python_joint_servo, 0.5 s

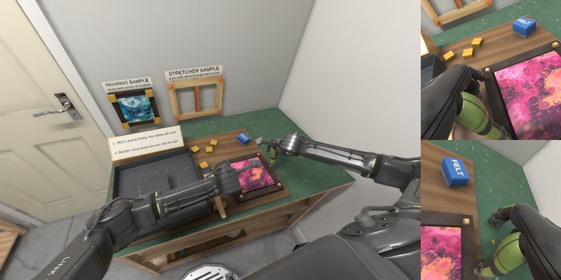R joints 19 76 -41 108 32 -61 78, 436 -459 852, 0 0 -100, 82 -57 0, 75, tips 15 2 125, 24 92 126, 6 92 126, -10 40 66, -22 39 59. L joints 54 -12 -89 79 15 -75 101, 408 -243 847, -1 -34 -94, -100 0 0, 72, tips 16 12 123, 15 -106 124, 6 -44 74, -10 -40 67, -21 -39 60. Torso joints 457. Base. Camera 99 -33 1429, 66 -25 -71, -35 -94 0
right.servo_j([0.326, 1.326, -0.717, 1.884, 0.556, -1.059, 1.356])
right.gripper.move(0.075)
right.move_thumb(0.015, 0.002, 0.125)
right.move_index(0.024, 0.092, 0.126)
right.move_middle(0.006, 0.092, 0.126)
right.move_ring(-0.010, 0.040, 0.066)
right.move_little(-0.022, 0.039, 0.059)
left.servo_j([0.934, -0.208, -1.555, 1.371, 0.263, -1.302, 1.771])
left.gripper.move(0.072)
left.move_thumb(0.016, 0.012, 0.123)
left.move_index(0.015, -0.106, 0.124)
left.move_middle(0.006, -0.044, 0.074)
left.move_ring(-0.010, -0.040, 0.067)
left.move_little(-0.021, -0.039, 0.060)
torso.move(0.457)
base.move(0.000, 0.000, 0.000)

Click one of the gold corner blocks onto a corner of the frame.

right.servo_j([0.358, 1.332, -0.705, 1.913, 0.592, -1.093, 1.319])
right.gripper.move(0.059)
right.move_thumb(0.015, 0.010, 0.125)
right.move_index(0.024, 0.084, 0.126)
right.move_middle(0.006, 0.086, 0.126)
right.move_little(-0.021, 0.039, 0.059)
left.servo_j([0.974, -0.201, -1.538, 1.420, 0.300, -1.349, 1.767])
left.gripper.move(0.071)
left.move_thumb(0.015, 0.012, 0.123)
left.move_ring(-0.010, -0.040, 0.066)
